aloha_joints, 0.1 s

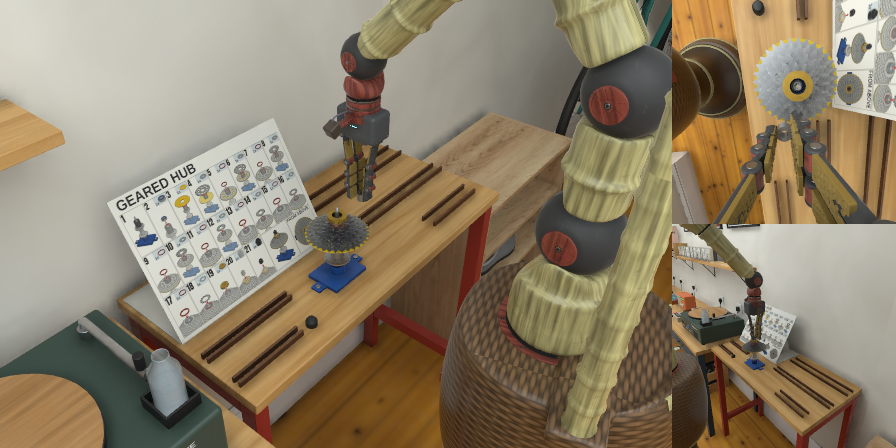R joints 23 -3 31 108 0 44 86, 444 -172 205, 0 0 -100, 95 -32 0, 16. Torso joints 216. Base. Camera 55 821 919, 33 -73 -60, -91 -41 -1
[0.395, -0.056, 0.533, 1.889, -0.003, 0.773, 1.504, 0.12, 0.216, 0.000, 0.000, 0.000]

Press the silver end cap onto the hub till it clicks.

[0.338, -0.047, 0.515, 1.864, -0.004, 0.808, 1.404, 0.06, 0.216, 0.000, 0.000, 0.000]
